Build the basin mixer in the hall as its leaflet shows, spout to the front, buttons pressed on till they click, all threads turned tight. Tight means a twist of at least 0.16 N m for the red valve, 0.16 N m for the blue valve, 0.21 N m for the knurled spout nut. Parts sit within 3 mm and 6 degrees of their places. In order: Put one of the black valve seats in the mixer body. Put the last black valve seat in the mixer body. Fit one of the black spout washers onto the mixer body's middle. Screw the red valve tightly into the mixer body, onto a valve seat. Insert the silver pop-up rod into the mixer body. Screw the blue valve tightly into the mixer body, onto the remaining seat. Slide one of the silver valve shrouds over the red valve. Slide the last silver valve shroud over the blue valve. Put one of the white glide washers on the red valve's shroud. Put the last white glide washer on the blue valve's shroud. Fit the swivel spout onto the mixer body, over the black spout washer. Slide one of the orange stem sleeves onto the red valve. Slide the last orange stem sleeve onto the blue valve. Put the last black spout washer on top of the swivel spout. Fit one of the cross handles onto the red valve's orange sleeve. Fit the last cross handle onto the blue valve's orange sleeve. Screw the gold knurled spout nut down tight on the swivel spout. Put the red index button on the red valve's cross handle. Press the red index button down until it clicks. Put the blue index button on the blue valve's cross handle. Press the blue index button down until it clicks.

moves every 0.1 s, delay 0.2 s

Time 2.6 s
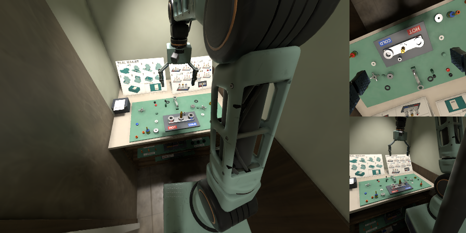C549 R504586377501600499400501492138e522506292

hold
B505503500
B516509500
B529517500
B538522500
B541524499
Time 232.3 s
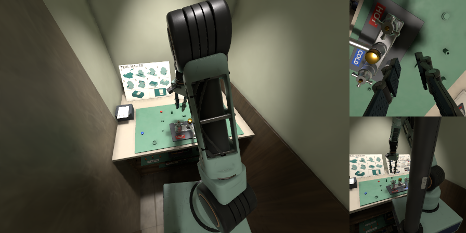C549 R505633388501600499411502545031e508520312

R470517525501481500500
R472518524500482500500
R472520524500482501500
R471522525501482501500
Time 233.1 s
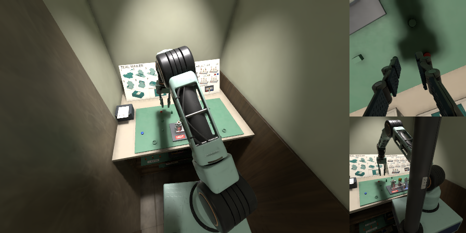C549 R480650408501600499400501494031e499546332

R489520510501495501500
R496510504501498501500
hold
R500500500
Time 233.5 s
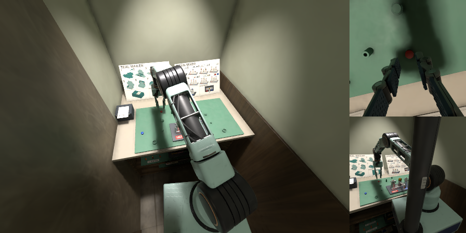C549 R473660415501600499402501480031e496557337

hold
R500501500
R500507500
R500515500
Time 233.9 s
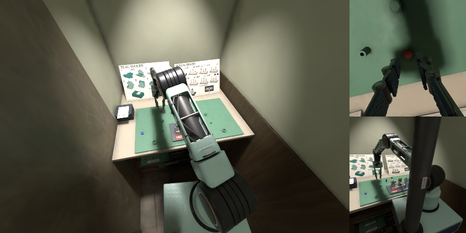C549 R473661415501600500402501480031e497557337

R500520500
R500521500
R500516500
R500511500
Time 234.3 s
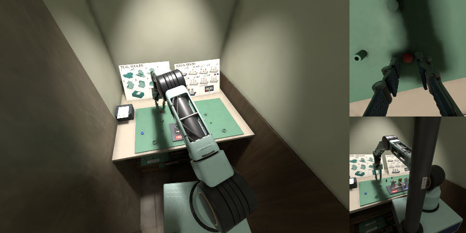C549 R473669415501600499402501480031e496561339

R500505501
hold
hold
R501500500500500500478
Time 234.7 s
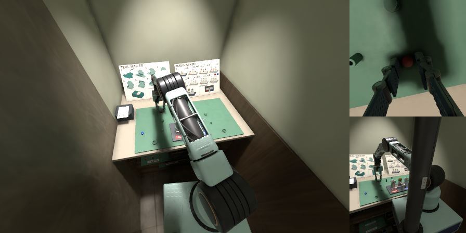C549 R473671415501600500402501480030e496563339

hold
R500500500
hold
hold
hold
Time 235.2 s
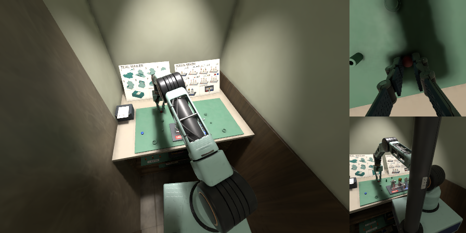C549 R473671415501600500402500480018e496563339

hold
hold
R503491496
R506482491
R513474482
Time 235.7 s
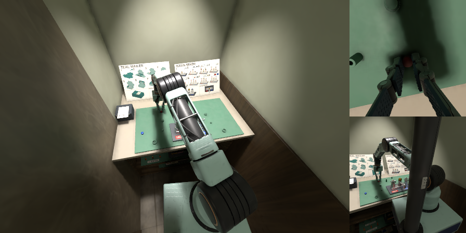C549 R473670414501600500402501480018e496561338

R519471473e504455479
R522469468
R523470466
R525472466
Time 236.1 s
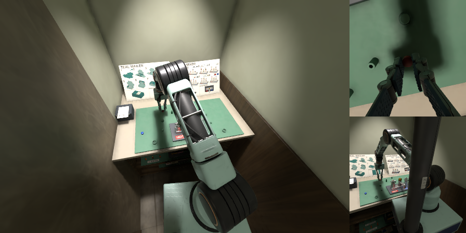C549 R479659406500600500402500480018e499542330

R525474466
R525476465
R525477464
R526478463
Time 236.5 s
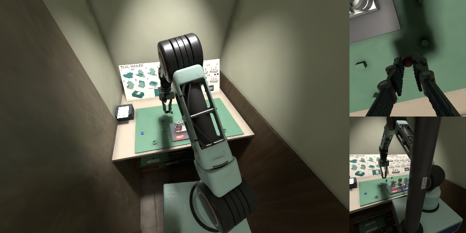C549 R490647391500600501402500480018e505525318

R527481463
R525488466
R522496470
R515504480499500499500
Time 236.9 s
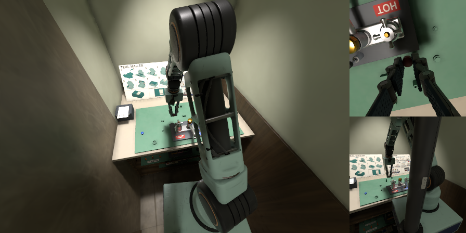C549 R503638373500600500402500480018e513513305

R508510489
R503508496
R500503499
hold
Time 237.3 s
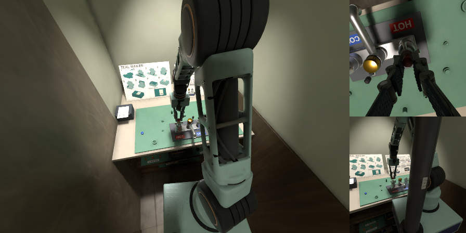C549 R507641366501600500402501480018e515511302

hold
hold
R500502500
R500504500
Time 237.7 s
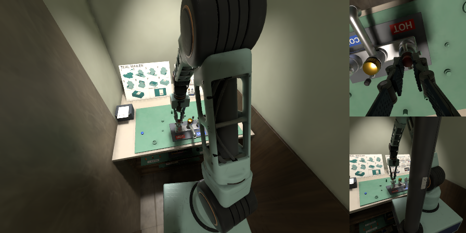C549 R507641367501600500402501480018e515511302

R500505500
R500504500
R500503500
R500502500
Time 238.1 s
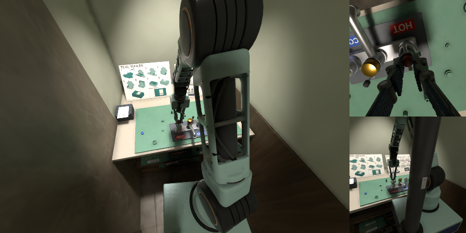C549 R507642366501600499402501480018e514512303

R500503500
R500503500
hold
hold
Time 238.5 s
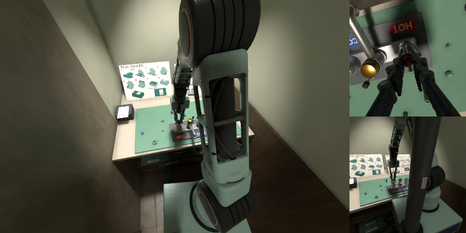C549 R507644366501600500402501480018e514512304

R500500500500500500512
hold
hold
hold
R500499500
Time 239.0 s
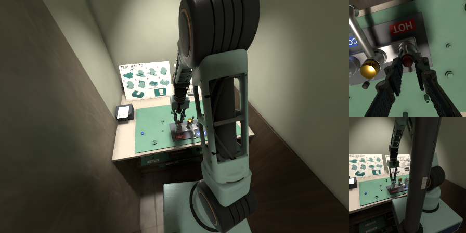C549 R507644366501600500402501480030e514512304

R500494500
R500489500
R500491500
hold
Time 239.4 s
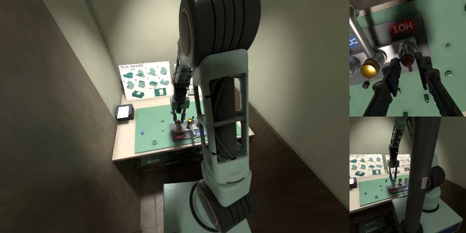C549 R507641366501600500402501480030e515512302

hold
R500501500500500500470
hold
R500500500
